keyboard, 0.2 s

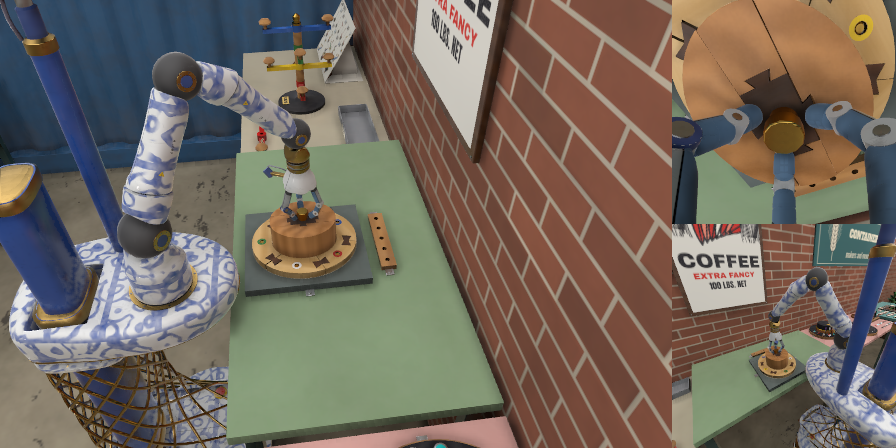R -109 918 1079, 0 100 0, 75 0 66, 38, tips 0 -27 146, 24 13 147, -23 14 146. Base. Camera 1068, -1 67 74, 100 2 0

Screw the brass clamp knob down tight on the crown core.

> r1 q24
